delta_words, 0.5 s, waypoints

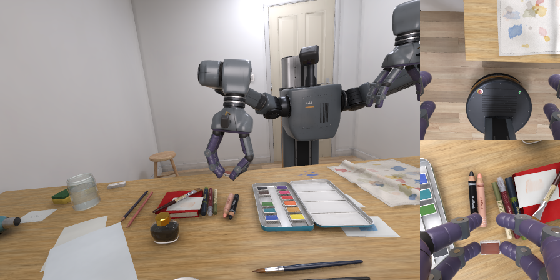R 27 214 513, -19 97 -13, -94 -14 31, 17, tips 22 -19 175, 22 18 175, -22 22 176, -22 -23 176. L 655 91 685, 0 100 0, -100 0 5, 151, tips 22 88 176, 22 -88 176, -22 -88 176, -22 88 176. Camera 298, -3 22 97, 99 11 0

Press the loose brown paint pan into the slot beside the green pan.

R right 85 down 21 near 53 tipaway 1 ccw 10 tipleft 3 open 1t500499500i500501500m500496499r500504499 L right 0 tipaway 0
